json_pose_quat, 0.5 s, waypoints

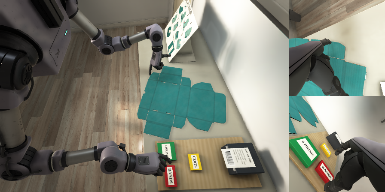R 408 -410 879, 44 -29 -85, 90 20 39, 52, tips 15 0 125, 25 92 126, 5 43 75, -11 40 66, -27 38 59. L 497 192 871, 59 8 -80, 70 44 56, 96, tips 17 31 114, 30 -143 97, 5 -44 74, -11 -40 66, -27 -37 60. Base. Camera 389 -488 1559, -3 55 -83, 100 -6 -8
{"right": {"position": [0.408, -0.410, 0.879], "rotation": [0.270, 0.632, 0.726, 0.036], "gripper": 0.052, "thumb": [0.015, 0.000, 0.125], "index": [0.025, 0.092, 0.126], "middle": [0.005, 0.043, 0.075], "ring": [-0.011, 0.040, 0.066], "little": [-0.027, 0.038, 0.059]}, "left": {"position": [0.497, 0.192, 0.871], "rotation": [0.246, 0.492, 0.812, 0.196], "gripper": 0.096, "thumb": [0.017, 0.031, 0.114], "index": [0.030, -0.143, 0.097], "middle": [0.005, -0.044, 0.074], "ring": [-0.011, -0.040, 0.066], "little": [-0.027, -0.037, 0.060]}, "base": [0.000, 0.000, 0.000]}

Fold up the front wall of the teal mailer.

{"right": {"position": [0.327, -0.305, 0.877], "rotation": [0.236, 0.498, 0.814, 0.185], "thumb": [0.015, 0.000, 0.124], "middle": [0.005, 0.044, 0.074], "ring": [-0.011, 0.040, 0.067]}, "left": {"position": [0.533, 0.104, 0.835], "rotation": [0.116, 0.278, 0.947, 0.109], "index": [0.031, -0.143, 0.096]}}
